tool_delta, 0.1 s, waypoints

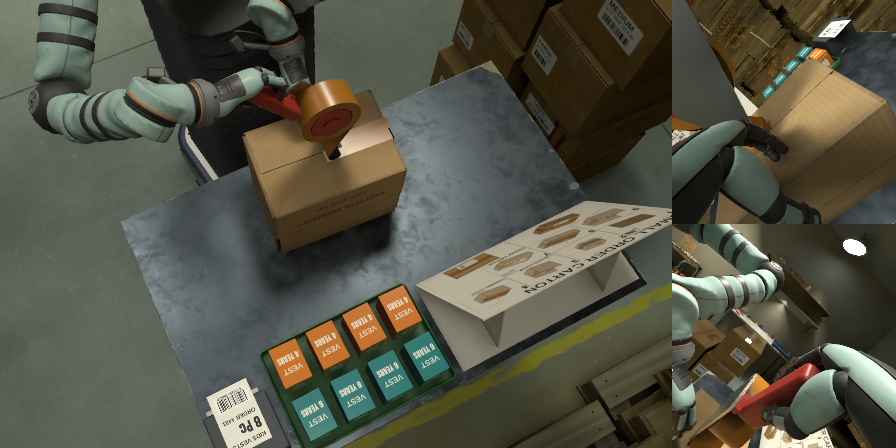R -84 870 559, 40 88 26, 81 -47 35, 16, tips 13 25 104, 19 54 105, 4 54 104. L -49 1088 673, 1 100 -2, -49 2 87, 64, tips 13 -1 105, 18 -78 105, 4 -77 104. Base. Camera 2092, 2 93 37, 100 -2 0

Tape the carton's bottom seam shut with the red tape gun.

R499469490501500500485t503530485i498475488m500488496 L500501505499500500501t500500500i500500500m500499501 B500501500
